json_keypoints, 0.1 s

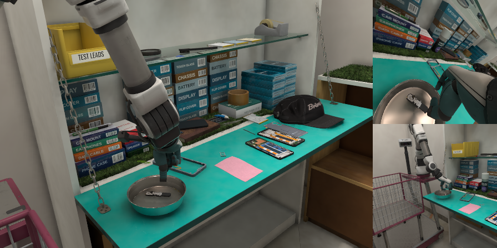R 175 -581 60, 0 0 -100, 71 -70 0, 11, tips 17 28 106, 17 66 108, 6 44 68, -10 41 61. Camera -432 -179 489, 73 -58 -37, -63 -77 -5
{"arm": {"points": [175.6, -581.4, 179.6, 164.2, -570.1, 59.6, 186.5, -592.2, 59.5], "thumb": [17.2, 28.4, 106.0], "index": [17.3, 65.9, 107.9], "middle": [6.2, 43.8, 67.9], "ring": [-10.2, 41.3, 60.6]}}

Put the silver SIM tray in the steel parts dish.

{"arm": {"points": [178.2, -631.0, 186.7, 167.6, -620.7, 66.7, 189.9, -641.7, 66.8], "thumb": [17.2, 29.1, 105.8], "index": [17.3, 65.0, 107.9], "middle": [6.2, 43.9, 72.3], "ring": [-10.2, 40.4, 64.9]}}
